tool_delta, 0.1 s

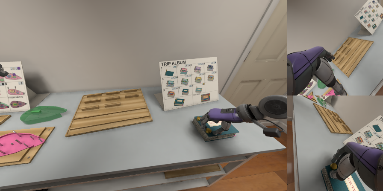R 299 392 269, 0 100 0, -77 0 64, 24, tips 14 28 124, 24 67 125, 6 67 125, -10 41 60. L -344 92 160, 0 100 0, -16 0 -99, 96, tips 15 12 123, 21 -106 124, 4 -106 125, -13 -107 122. Base. Head 9 36. Camera 453, 0 59 80, 100 0 0

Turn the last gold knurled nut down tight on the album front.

R500500501501501472499t500500500i500498500m500499500r500500505 L500500500 B500500500 E499500
